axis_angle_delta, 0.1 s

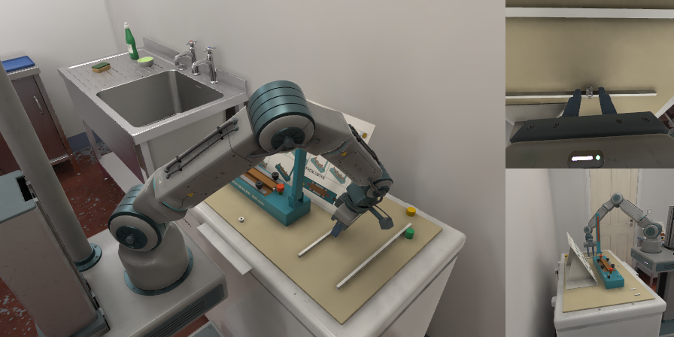R 522 -172 36, -4 32 -95, -99 -10 0, 33. Base. Camera -73 -601 764, 48 66 -58, 78 -62 -6

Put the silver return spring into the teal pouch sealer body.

position: 0.1 0.0 -0.3; rotation: -0.44 -0.89 -0.15 0.1
base: 0.0 0.0 0.0
